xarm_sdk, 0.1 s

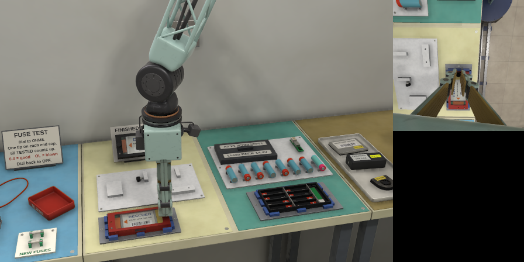R 230 -726 48, 0 -1 -100, 80 60 0, 13. Base. Camera 994 -158 768, -75 -47 -48, -53 85 -1
arm.set_servo_cartesian([229.8, -726.4, 47.8, -179.9, 0.4, 126.7])
arm.set_gripper_position(64)
base.move(0.0, 0.0, 0.0)

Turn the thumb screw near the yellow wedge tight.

arm.set_servo_cartesian([229.9, -726.6, 47.8, -180.2, 0.3, 106.1])
arm.set_gripper_position(47)
base.move(0.1, 0.0, 0.0)
